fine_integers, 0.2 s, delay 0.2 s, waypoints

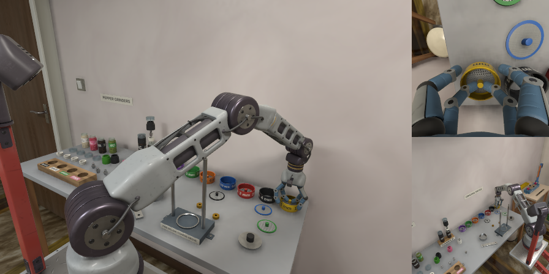R 919 -315 40, 0 0 -100, 0 100 0, 65, tips 18 -41 147, 18 41 146, -18 11 147, -18 -12 147. Base. Camera 6 -414 599, 83 46 -32, 49 -87 3
91944,-31501,3953,52,-31378,-54,6537,1842,-4080,14658,1842,4057,14644,-1842,1115,14699,-1842,-1196,14721,0,0,0

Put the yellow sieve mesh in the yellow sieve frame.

91971,-31497,3606,0,-31416,1,6548,1842,-4024,14655,1842,4180,14680,-1842,2018,14543,-1842,-2100,14566,0,48,1
